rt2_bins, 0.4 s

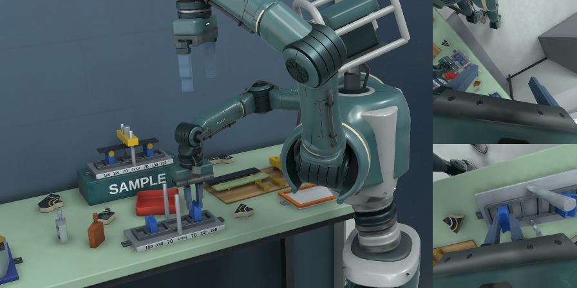R 471 -45 971, 1 -2 -100, 69 72 -1, 20. L 276 311 1421, 0 0 -100, 0 100 0, 110. Base. Camera -195 1411 1688, 36 -88 -32, -93 -36 -6

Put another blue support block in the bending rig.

0 128 128 121 128 128 128 255 128 128 128 128 128 128 0 128 128 128
